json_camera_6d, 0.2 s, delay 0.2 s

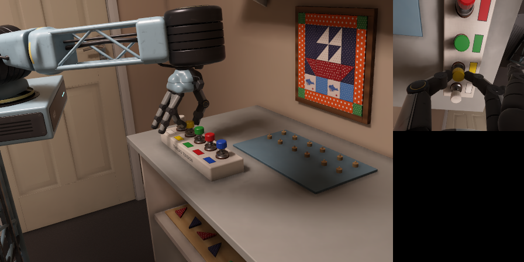R -24 -35 1377, 9 94 34, -88 24 -42, 23, tips 0 -25 175, 30 112 167, 0 21 178, -30 111 168. Base. Camera 541, -8 -93 -35
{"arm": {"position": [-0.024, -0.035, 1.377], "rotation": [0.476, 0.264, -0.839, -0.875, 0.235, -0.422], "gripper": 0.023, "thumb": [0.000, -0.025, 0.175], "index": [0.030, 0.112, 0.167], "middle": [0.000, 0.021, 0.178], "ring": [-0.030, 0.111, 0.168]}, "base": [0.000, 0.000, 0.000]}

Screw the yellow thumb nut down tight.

{"arm": {"position": [-0.024, -0.035, 1.377], "rotation": [-0.169, 0.352, -0.921, -0.982, 0.019, 0.188], "gripper": 0.008, "thumb": [0.000, -0.006, 0.168], "index": [0.030, 0.099, 0.175], "middle": [0.000, -0.006, 0.166], "ring": [-0.030, 0.102, 0.173]}, "base": [0.000, 0.000, 0.000]}
